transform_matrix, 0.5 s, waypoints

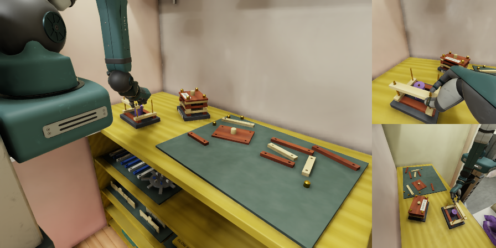R 478 244 103, 16 62 -77, 97 -24 1, 7, tips 16 31 124, 16 61 126, 6 45 63. Base. Camera -106 -461 424, 72 55 -42, 60 -80 -1
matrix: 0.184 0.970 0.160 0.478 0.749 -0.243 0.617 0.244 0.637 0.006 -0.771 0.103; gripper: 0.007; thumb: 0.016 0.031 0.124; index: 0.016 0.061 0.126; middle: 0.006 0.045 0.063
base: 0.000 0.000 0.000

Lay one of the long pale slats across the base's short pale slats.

matrix: 0.184 0.970 0.158 0.479 0.750 -0.242 0.615 0.244 0.635 0.005 -0.773 0.064; gripper: 0.000; thumb: 0.016 0.039 0.122; index: 0.017 0.052 0.123
